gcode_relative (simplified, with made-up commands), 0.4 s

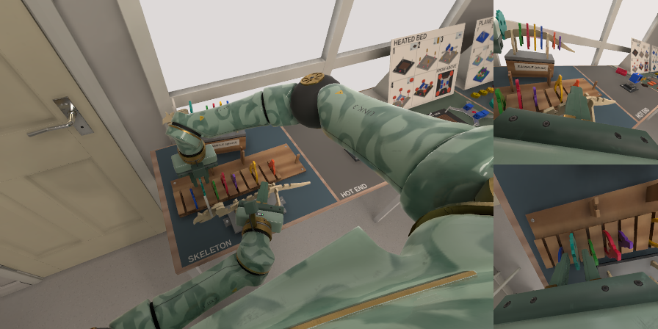R 497 -92 80, 0 0 -100, -9 -100 0, 24. L 365 -234 121, 77 -61 -15, -62 -78 0, 0. Base. Head -28 52. Camera 98 -35 642, 54 -29 -79, -48 -88 0

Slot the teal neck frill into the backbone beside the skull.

T1 G91 G1 X-0.2 Y0.3 Z0.5 A0.0 B0.0 C0.0 S0.1
